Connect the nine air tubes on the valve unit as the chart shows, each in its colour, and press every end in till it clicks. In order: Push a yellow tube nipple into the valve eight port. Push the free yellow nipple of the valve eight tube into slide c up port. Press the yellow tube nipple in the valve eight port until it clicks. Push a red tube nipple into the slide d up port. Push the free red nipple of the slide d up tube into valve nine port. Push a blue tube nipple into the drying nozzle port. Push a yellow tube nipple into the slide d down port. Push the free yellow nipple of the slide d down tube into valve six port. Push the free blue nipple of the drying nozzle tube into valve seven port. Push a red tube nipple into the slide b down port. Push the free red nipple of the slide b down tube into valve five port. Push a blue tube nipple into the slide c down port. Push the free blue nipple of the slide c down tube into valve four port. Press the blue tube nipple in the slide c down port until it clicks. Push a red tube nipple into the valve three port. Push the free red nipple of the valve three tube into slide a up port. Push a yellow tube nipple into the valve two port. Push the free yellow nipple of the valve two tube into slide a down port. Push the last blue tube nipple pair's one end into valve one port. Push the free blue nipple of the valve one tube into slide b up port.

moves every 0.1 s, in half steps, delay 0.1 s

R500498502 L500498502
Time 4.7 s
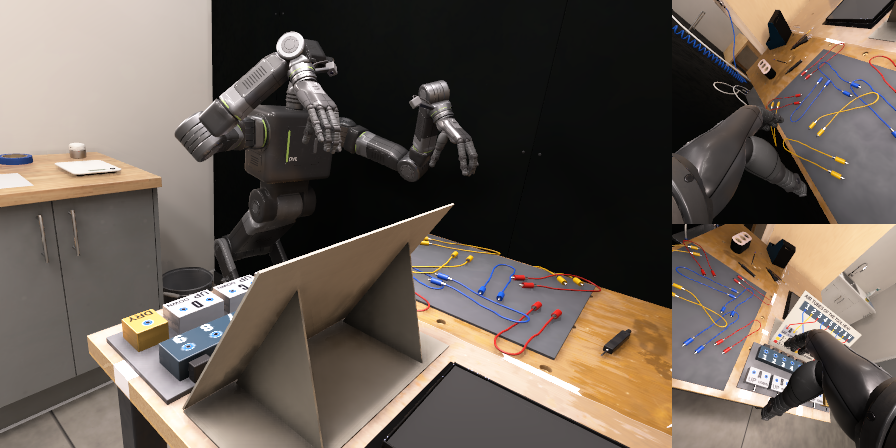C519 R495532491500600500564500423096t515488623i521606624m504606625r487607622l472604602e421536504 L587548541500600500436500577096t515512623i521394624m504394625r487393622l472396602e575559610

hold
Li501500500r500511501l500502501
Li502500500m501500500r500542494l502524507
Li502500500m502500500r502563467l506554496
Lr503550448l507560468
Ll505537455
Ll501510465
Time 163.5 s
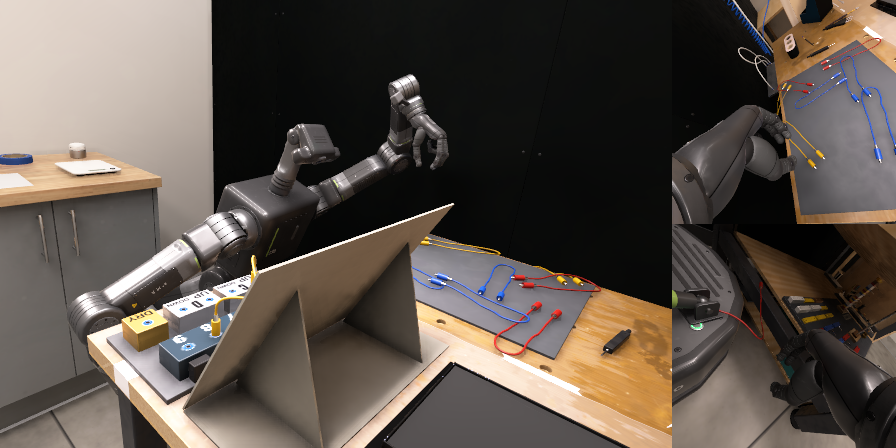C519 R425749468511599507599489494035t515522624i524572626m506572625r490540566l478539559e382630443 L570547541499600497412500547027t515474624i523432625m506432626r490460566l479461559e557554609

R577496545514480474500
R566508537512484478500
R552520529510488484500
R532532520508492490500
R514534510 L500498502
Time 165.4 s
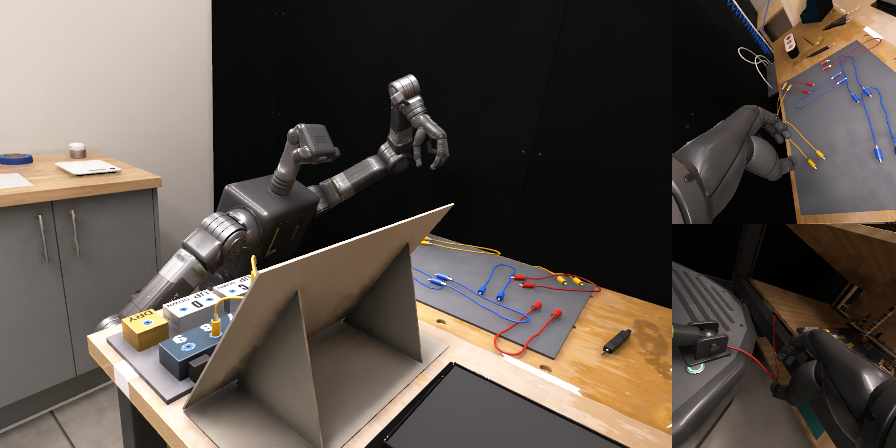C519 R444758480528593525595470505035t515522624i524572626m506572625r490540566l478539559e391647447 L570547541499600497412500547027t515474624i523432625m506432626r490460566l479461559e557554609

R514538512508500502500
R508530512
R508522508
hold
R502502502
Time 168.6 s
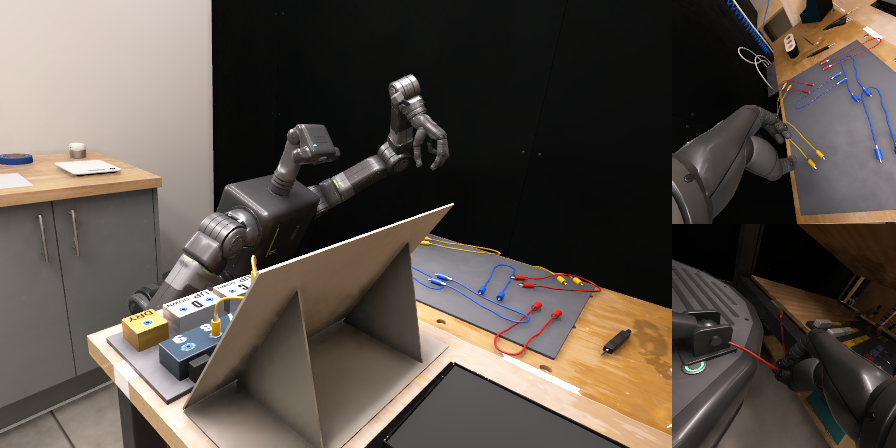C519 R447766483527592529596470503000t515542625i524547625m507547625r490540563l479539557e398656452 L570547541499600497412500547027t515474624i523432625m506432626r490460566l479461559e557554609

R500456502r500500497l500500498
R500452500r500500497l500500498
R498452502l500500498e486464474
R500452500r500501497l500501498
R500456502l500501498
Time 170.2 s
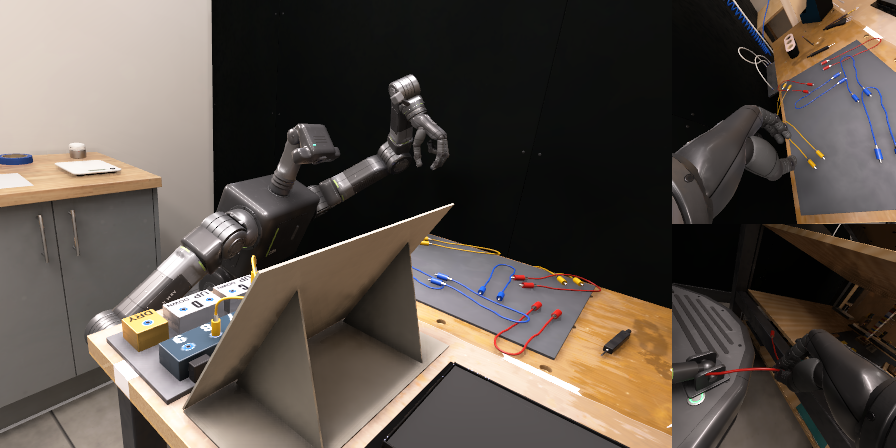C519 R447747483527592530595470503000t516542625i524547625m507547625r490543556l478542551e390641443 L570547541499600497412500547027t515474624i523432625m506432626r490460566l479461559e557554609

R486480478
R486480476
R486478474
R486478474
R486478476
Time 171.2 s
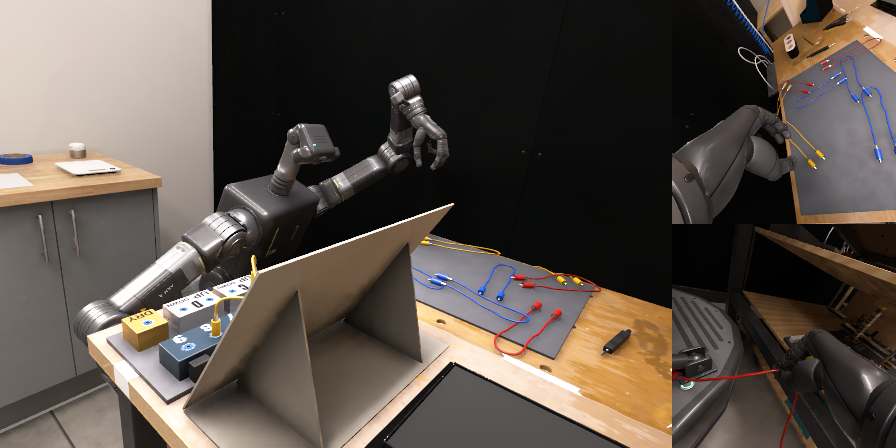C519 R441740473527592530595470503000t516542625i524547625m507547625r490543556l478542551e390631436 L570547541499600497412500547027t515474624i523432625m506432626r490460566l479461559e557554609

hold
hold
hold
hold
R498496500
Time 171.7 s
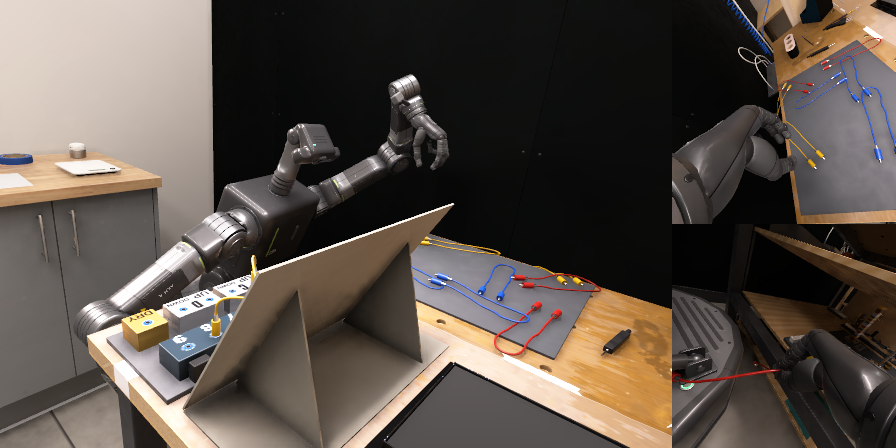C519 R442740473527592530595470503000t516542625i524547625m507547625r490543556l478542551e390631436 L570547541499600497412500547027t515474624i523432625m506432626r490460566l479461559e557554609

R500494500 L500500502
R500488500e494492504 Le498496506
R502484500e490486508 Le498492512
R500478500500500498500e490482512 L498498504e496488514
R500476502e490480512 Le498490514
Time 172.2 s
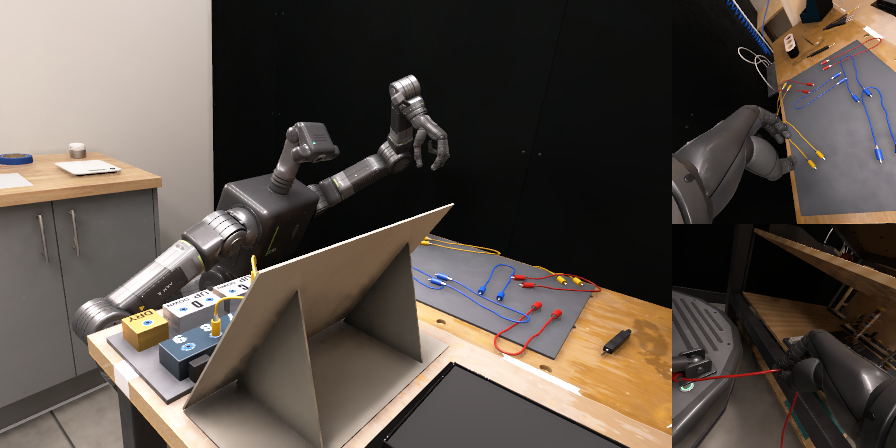C519 R442738473527592529595470503000t516542625i524547625m507547625r490543556l478542551e389629437 L570547541499600497412500547027t515474624i523432625m506432626r490460566l479461559e556553610

R500472502e488474512 Le496488516
R500468500e488470512 L502502502e494484518
R500464498498500500500e488466512 L500502502e492480520
R500460500e486464512 Le492478522
R500458502e486462512 Le490478522
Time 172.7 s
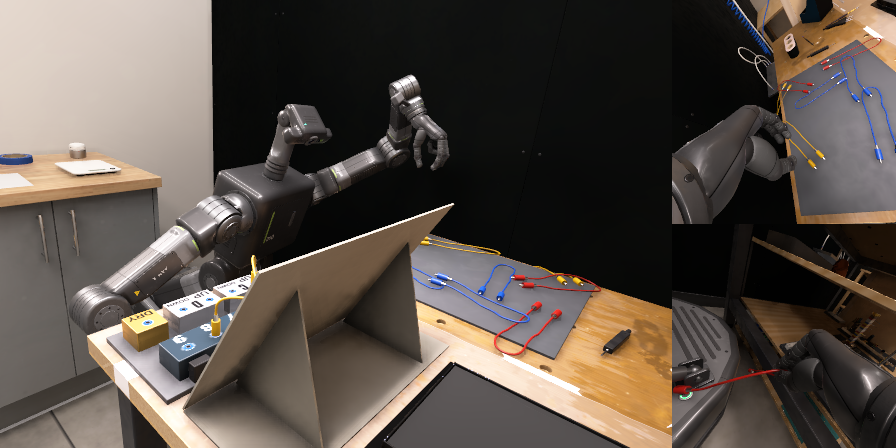C519 R442730472529591529595469503000t516542625i524547625m507547625r490543556l478542551e386622440 L570547541499600497412500547027t515474624i523432625m506432626r490460566l479461559e555549615

R500456502e486460512 Le490476520
R500454500e488458512 Le490474520
R498452502e488456512 Le488474522
R498452502e488456512 Le488472522
R498452502e486456512 Le488472520
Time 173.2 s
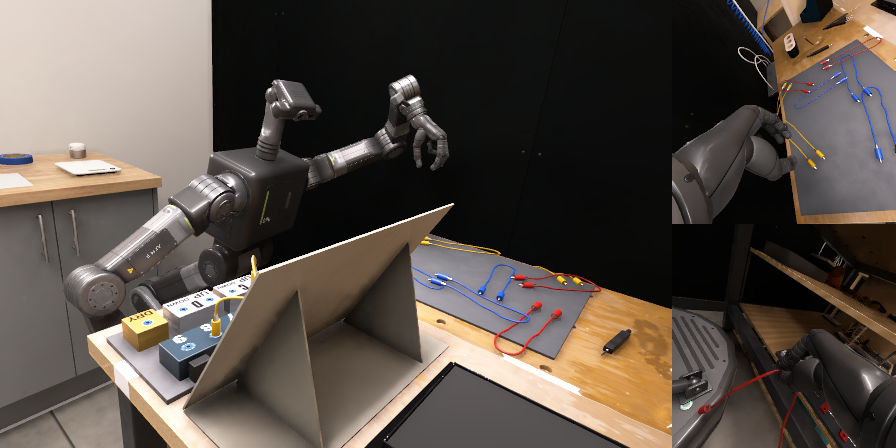C519 R442719472528591529595469503000t516542625i524547625m507547625r490543556l478542551e382612443 L570547541499600497412500547027t515474624i523432625m506432626r490460566l479461559e552542620

R500452500e488456510 Le488472518
R500450500e488456508 L500498502e488472518
R500452502e488456508 L500498502e488472516
R498454502e490458508 Le490474514
R500456500e492460510 Le490472514
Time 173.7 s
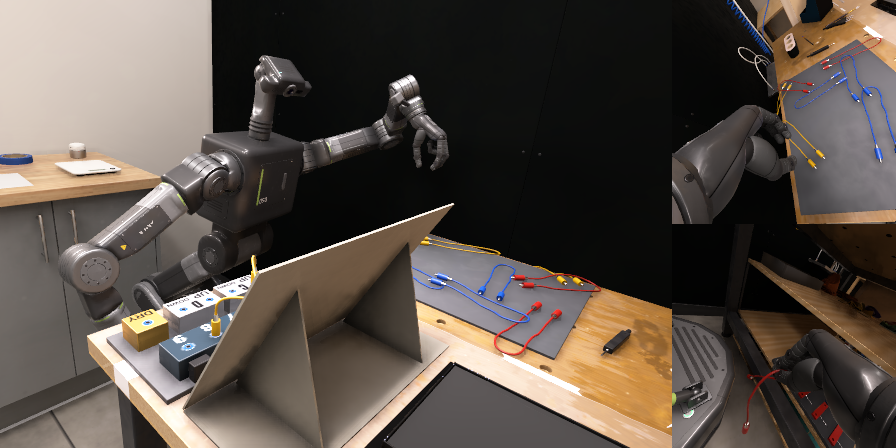C519 R442707473528591529595470503000t516542625i524547625m507547625r490543556l478542551e379600445 L570547541499600497412500547027t515474624i523432625m506432626r490460566l479461559e549535625

R498460500e492462512 L500498502e488470516
R500462500e494464512 Le488470514
R500466502e494468510 Le490474512
R500468502e494472508 Le492478510
R498474502502500502500e494476506 Le494482508
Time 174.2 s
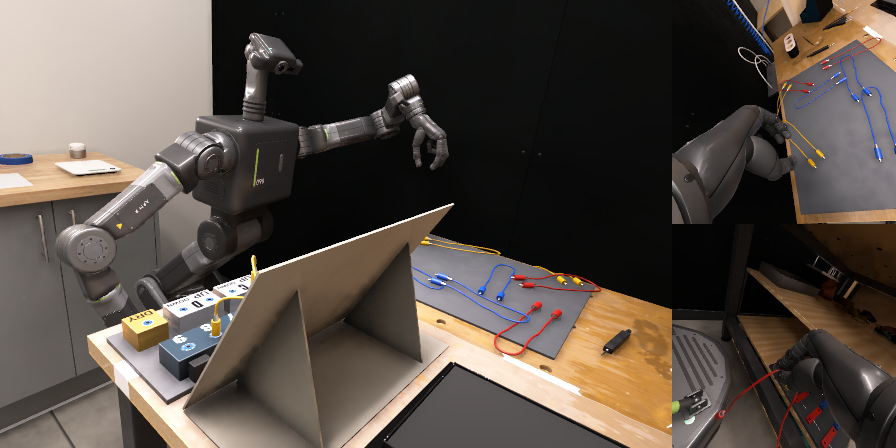C519 R442697473529591529595469503000t516542625i524547625m507547625r490543556l478542551e377591448 L570547541499600497412500547027t515474624i523432625m506432626r490460566l479461559e547528628

R500476500e494478504 Le496486506
R500482500e496484504 L500496502e496488504
R500486502e496488504 L500496502e498492502
R500490500e496494504 Le498494502
hold
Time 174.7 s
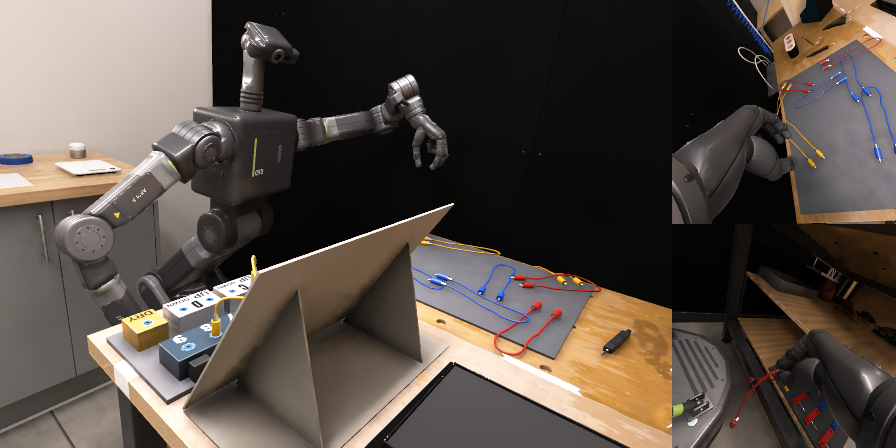C519 R441692473528591530595470503000t516542625i524547625m507547625r490543556l478542551e376586450 L570547541499600497412500547027t515474624i523432625m506432626r490460566l479461559e546524629

hold
hold
hold
hold
hold
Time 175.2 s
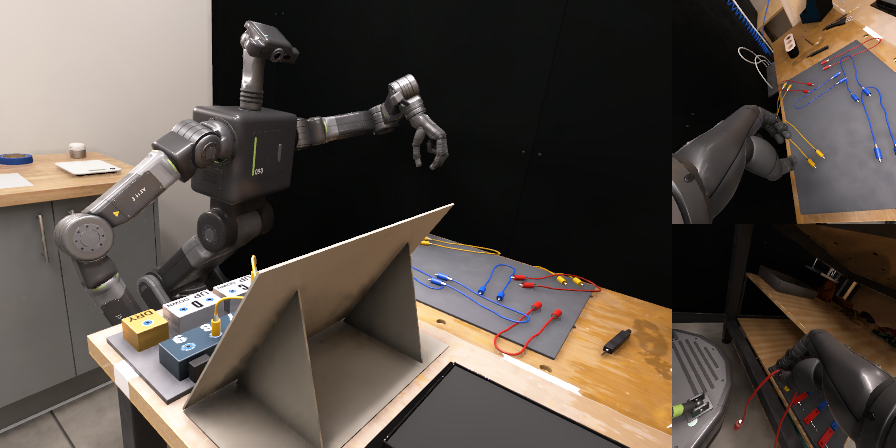C519 R441692473528591530595470503000t516542625i524547625m507547625r490543556l478542551e376586450 L570547541499600497412500547027t515474624i523432625m506432626r490460566l479461559e546524630

hold
hold
hold
hold
hold
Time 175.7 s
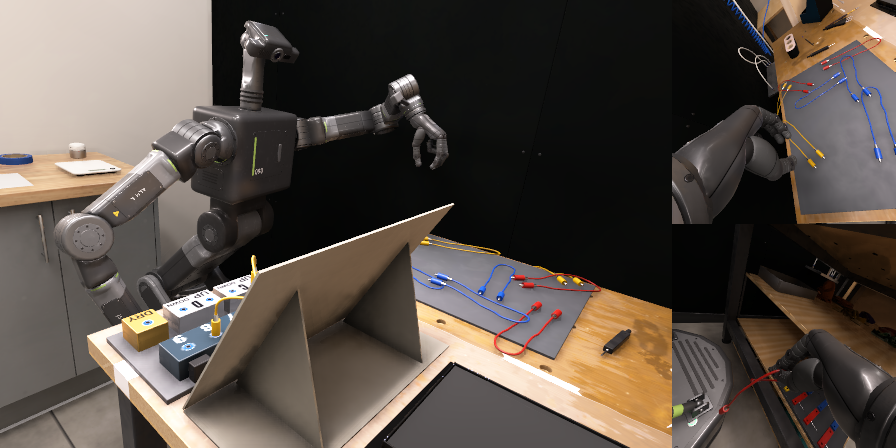C519 R441692473528591530595470503000t516542625i524547625m507547625r490543556l478542551e376586450 L570547541499600497412500547027t515474624i523432625m506432626r490460566l479461559e546524630

hold
hold
hold
hold
hold
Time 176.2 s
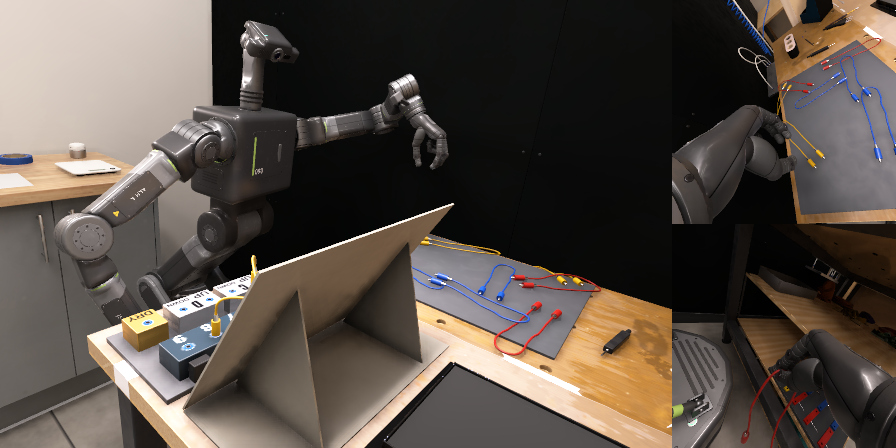C519 R441692473528591530595470503000t516542625i524547625m507547625r490543556l478542551e376586450 L570547541499600497412500547027t515474624i523432625m506432626r490460566l479461559e546524630

hold
hold
hold
hold
hold
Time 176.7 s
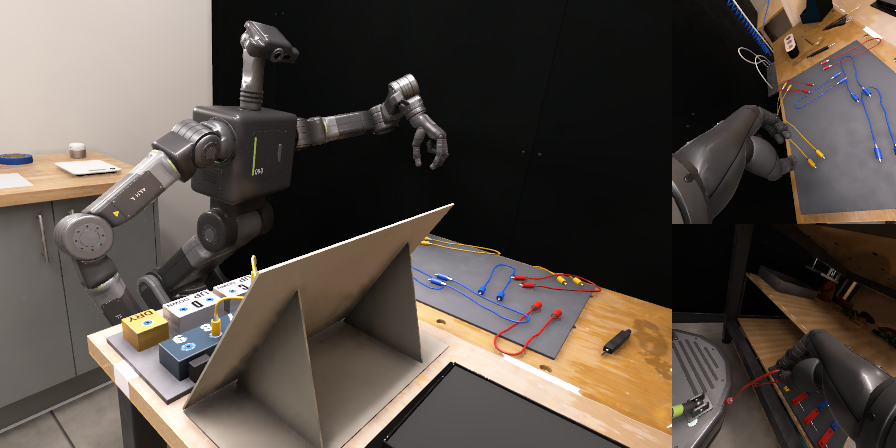C519 R441692473528591530595470503000t516542625i524547625m507547625r490543556l478542551e376586450 L570547541499600497412500547027t515474624i523432625m506432626r490460566l479461559e546524630

hold
hold
hold
hold
hold
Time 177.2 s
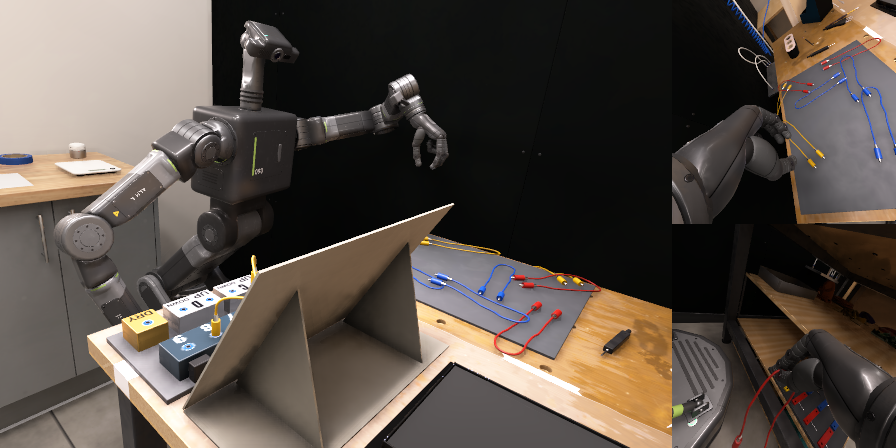C519 R441692473528591530595470503000t516542625i524547625m507547625r490543556l478542551e376586450 L570547541499600497412500547027t515474624i523432625m506432626r490460566l479461559e546524629

hold
hold
hold
hold
hold
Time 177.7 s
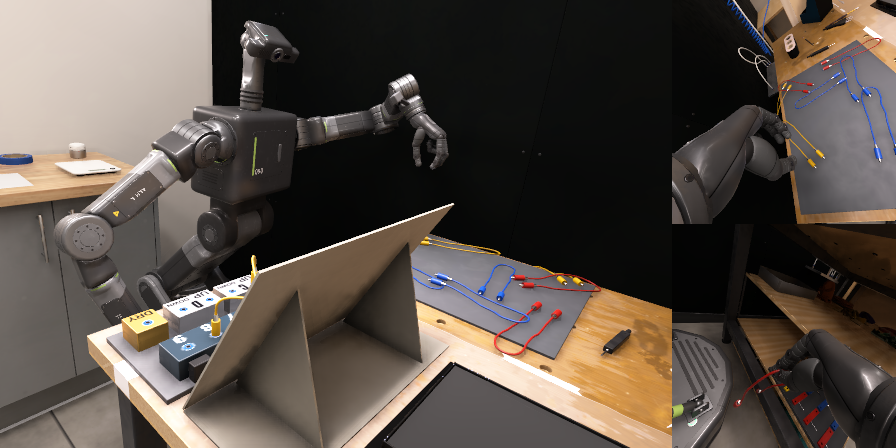C519 R441692473528591530595470503000t516542625i524547625m507547625r490543556l478542551e376586450 L570547541499600497412500547027t515474624i523432625m506432626r490460566l479461559e546524630

hold
hold
hold
hold
hold
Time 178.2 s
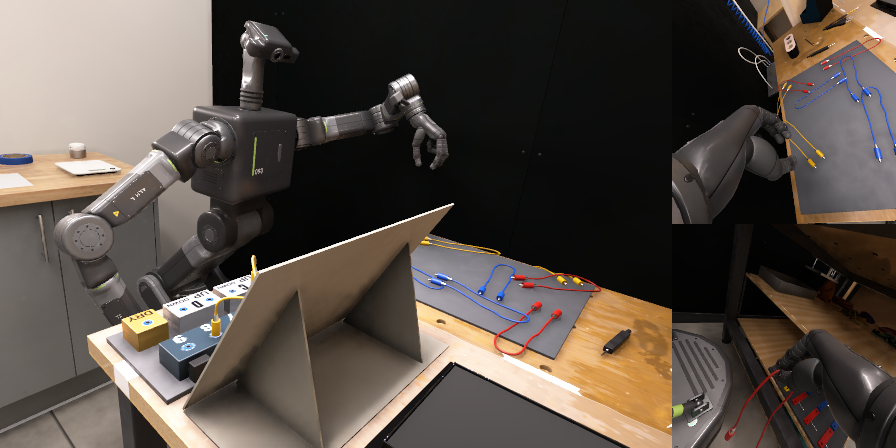C519 R441692473528591530595470503000t516542625i524547625m507547625r490543556l478542551e376586450 L570547541499600497412500547027t515474624i523432625m506432626r490460566l479461559e546524630

hold
hold
hold
hold
hold
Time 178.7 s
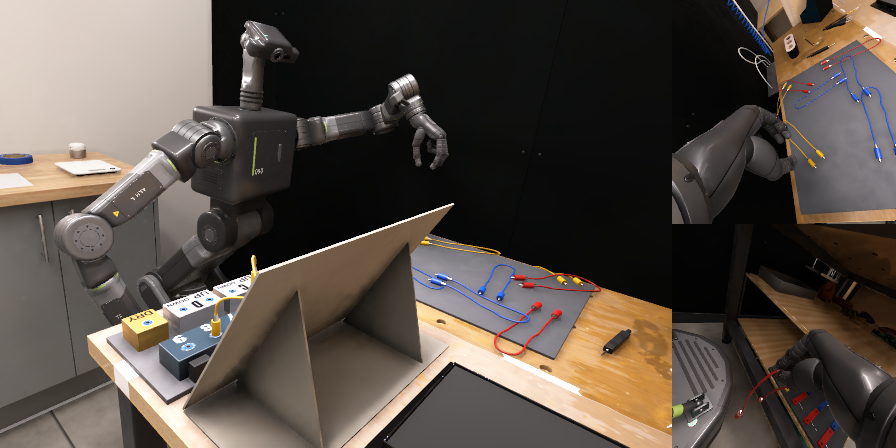C519 R441692473528591530595470503000t516542625i524547625m507547625r490543556l478542551e376586450 L570547541499600497412500547027t515474624i523432625m506432626r490460566l479461559e546524630

hold
B500500497
B500500490
B500500481
B500500470
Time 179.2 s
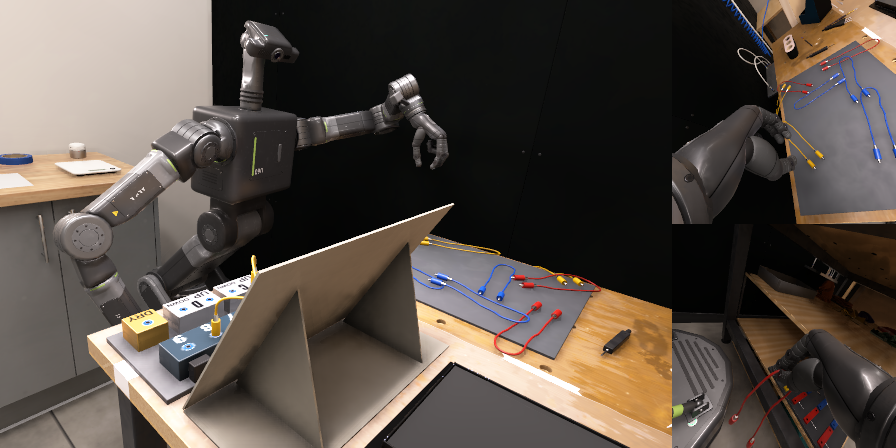C519 R440692473528591529595470502000t516542625i524547625m507547625r490543556l478542551e375586451 L570547540499600497412500548027t515474624i523432625m506432626r490460566l479461559e546524628

B500500461
B500500451
B500500444
B500500436
B500500430
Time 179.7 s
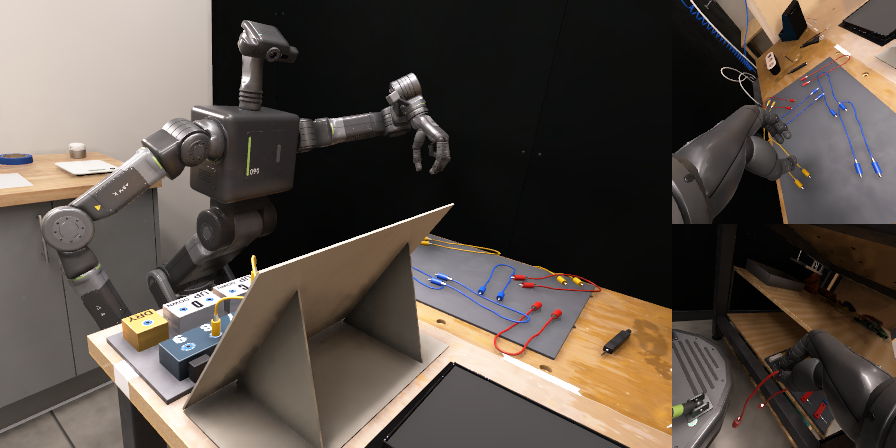C519 R428692473532591525595470488000t516542625i524547625m507547625r490543556l478542551e359586461 L566547520498600497421500561027t515474624i523432625m506432626r490460566l479461559e556524611

B500500425
B500500420
B500500418
B500500416
B500500416
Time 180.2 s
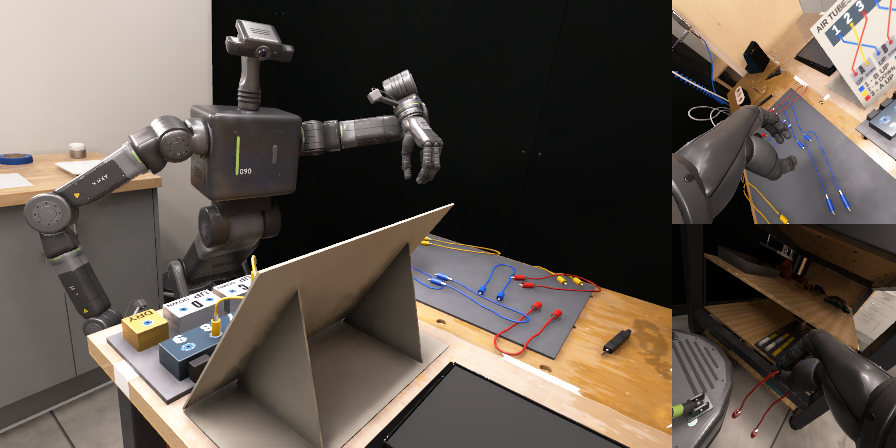C519 R405692479538591515588470462000t516542625i524547625m507547625r490543556l478542551e336586486 L550547486497600498440500580027t515474624i523432625m506432626r490460566l479461559e566524577

B500500416
B500500419
B500500421
B500500426
B500500431
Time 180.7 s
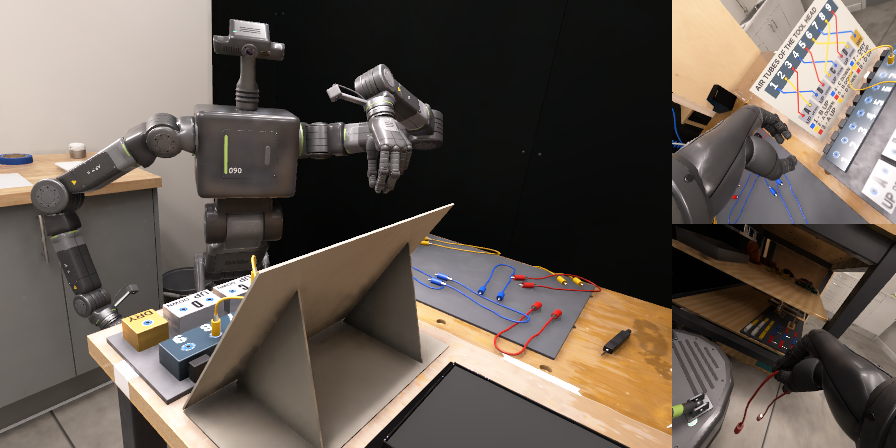C519 R383692492541591503573470438000t516542625i524547625m507547625r490543556l478542551e319586519 L524547456497600499466500594027t515474624i523432625m506432626r490460566l479461559e565524538

R502498500 B500500437
B500500445
B500500454
B500500464
B500500473
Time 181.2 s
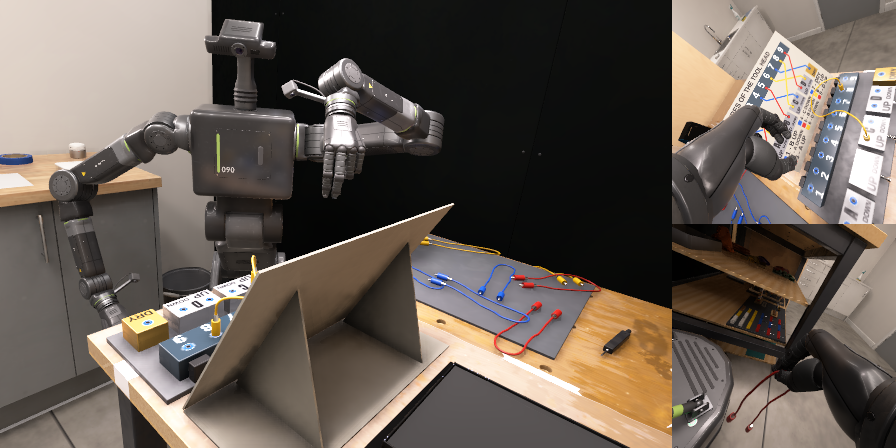C519 R370692505540591495558470424000t516542625i524547625m507547625r490543556l478542551e313586545 L500547440497600500487500599027t515474624i523432625m506432626r490460566l479461559e558524510

B500500482
hold
hold
hold
B500500499
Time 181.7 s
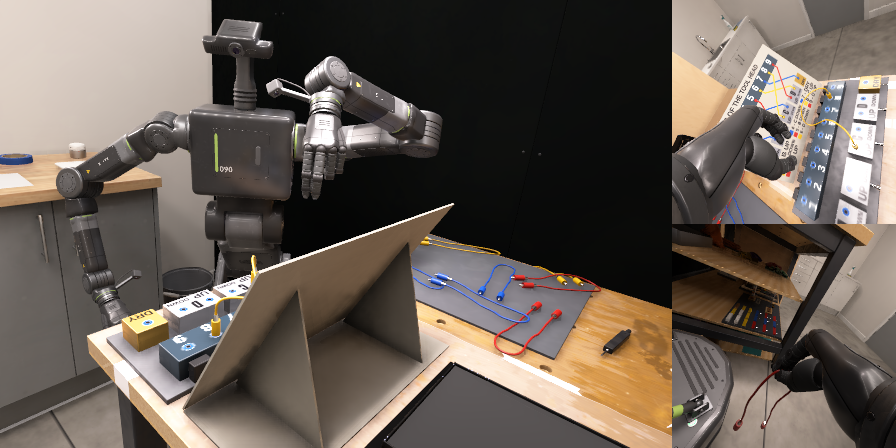C519 R367692509540591492553470421000t516542625i524547625m507547625r490543556l478542551e313586552 L493547436497600500493500600027t515474624i523432625m506432626r490460566l479461559e555524504

hold
hold
hold
hold
hold
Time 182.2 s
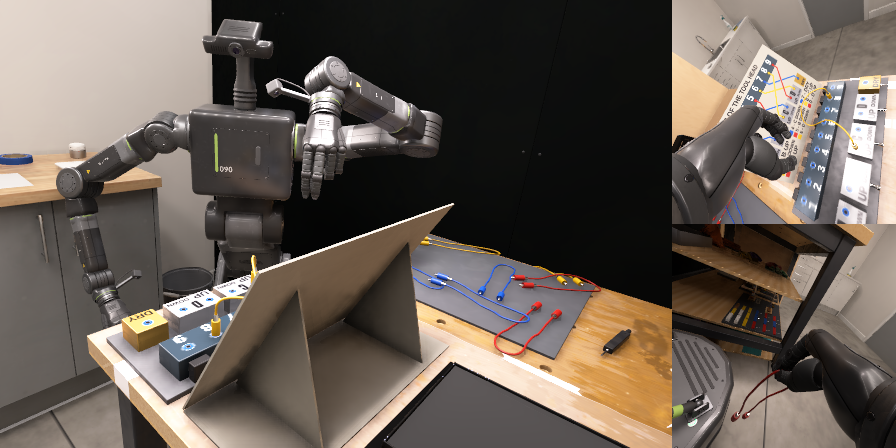C519 R367692509540591492553470421000t516542625i524547625m507547625r490543556l478542551e313586552 L493547436497600500493500600027t515474624i523432625m506432626r490460566l479461559e555524504

hold
hold
hold
hold
hold
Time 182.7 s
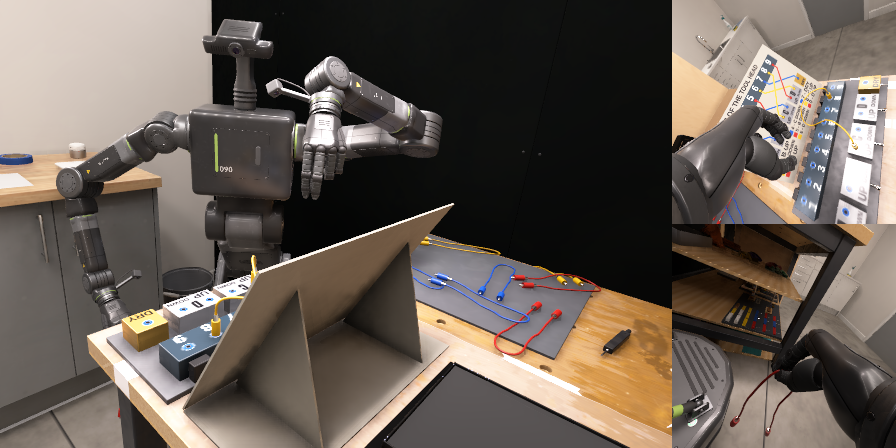C519 R367692509540591492553470421000t516542625i524547625m507547625r490543556l478542551e313586552 L493547436497600500493500600027t515474624i523432625m506432626r490460566l479461559e555524504

hold
hold
hold
hold
hold
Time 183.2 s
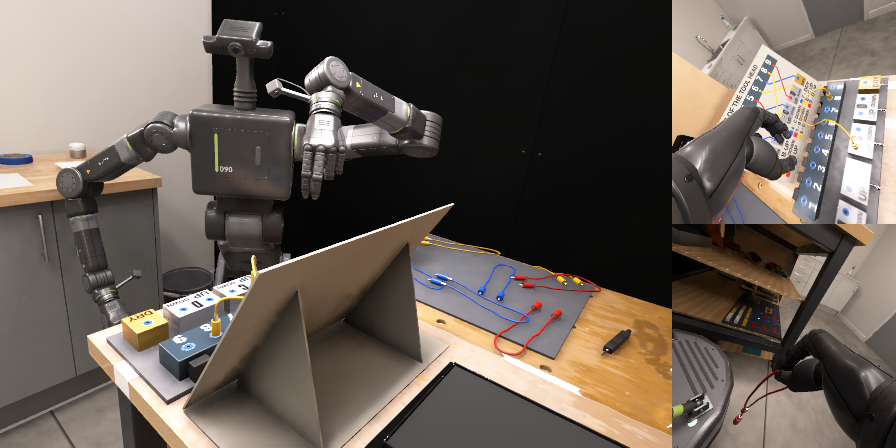C519 R367692509540591492553470421000t516542625i524547625m507547625r490543556l478542551e313586552 L493547436497600500493500600027t515474624i523432625m506432626r490460566l479461559e555524504

hold
hold
hold
hold
hold
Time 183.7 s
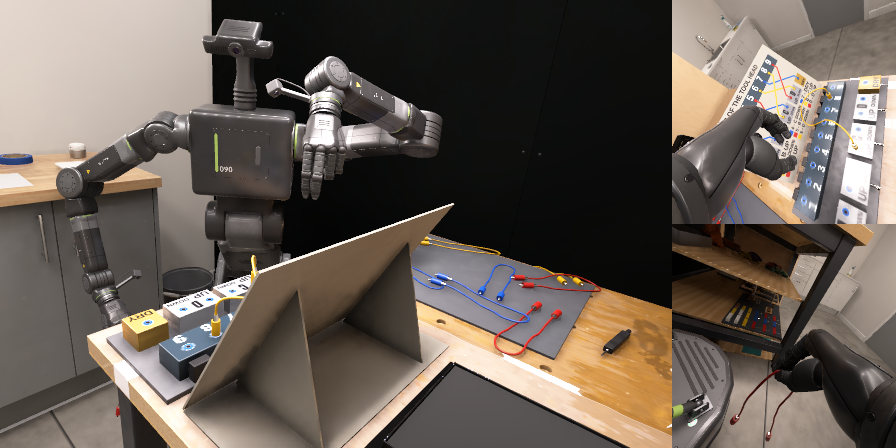C519 R367692509540591492553470421000t516542625i524547625m507547625r490543556l478542551e313586552 L493547436497600500493500600027t515474624i523432625m506432626r490460566l479461559e555524504

hold
hold
hold
hold
hold
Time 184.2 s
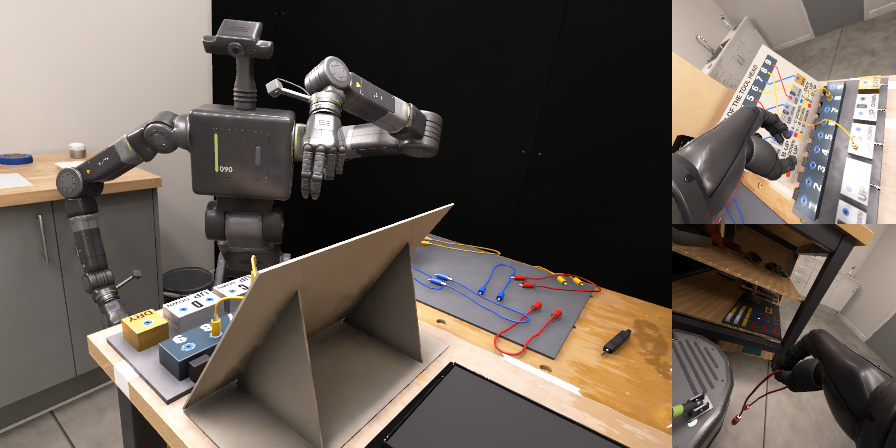C519 R367692509540591492553470421000t516542625i524547625m507547625r490543556l478542551e313586552 L493547436497600500493500600027t515474624i523432625m506432626r490460566l479461559e555524504

hold
hold
hold
hold
hold
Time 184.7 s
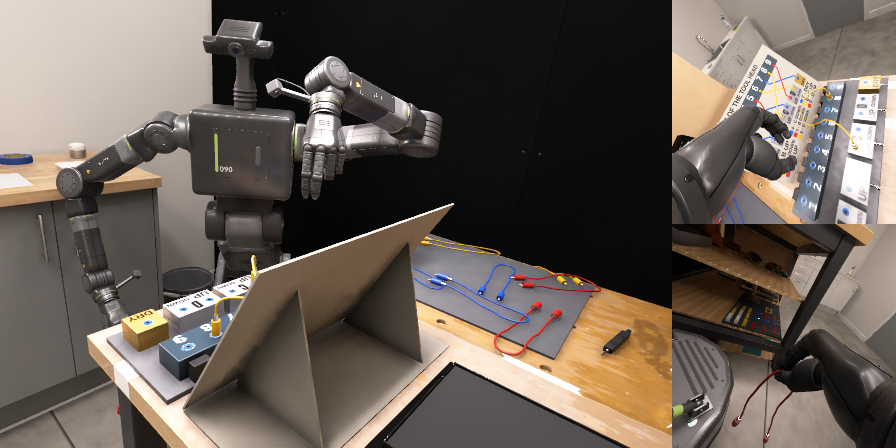C519 R367692509540591492553470421000t516542625i524547625m507547625r490543556l478542551e313586552 L493547436497600500493500600027t515474624i523432625m506432626r490460566l479461559e555524504

hold
hold
hold
hold
hold
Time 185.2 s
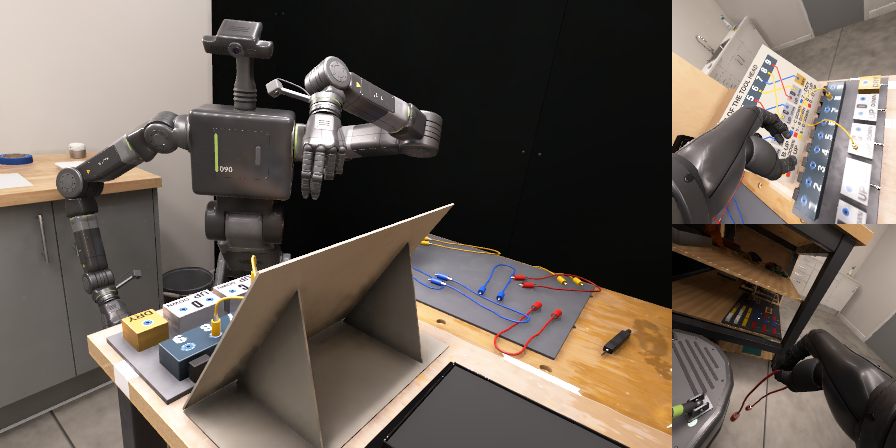C519 R367692509540591492553470421000t516542625i524547625m507547625r490543556l478542551e313586552 L493547436497600500493500600027t515474624i523432625m506432626r490460566l479461559e555524504

hold
hold
hold
hold
hold
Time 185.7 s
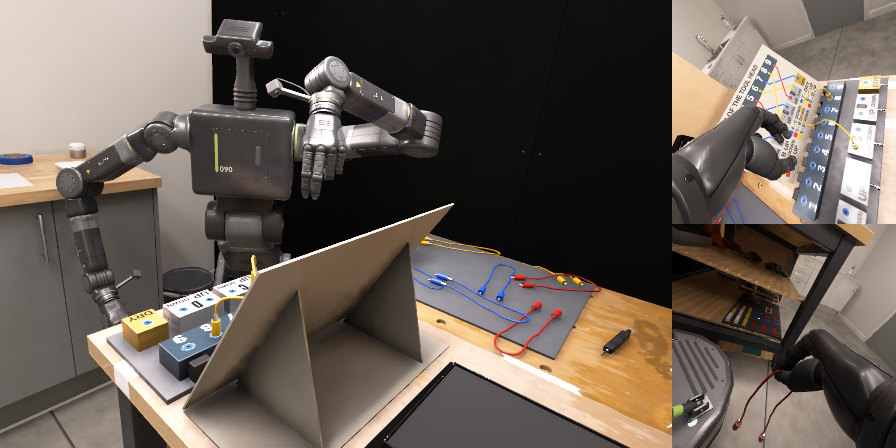C519 R367692509540591492553470421000t516542625i524547625m507547625r490543556l478542551e313586552 L493547436497600500493500600027t515474624i523432625m506432626r490460566l479461559e555524504

R500498492
R500496476500502500500
R499492456498504500500
R499486436498506500500
R499482416498508502500e500500464
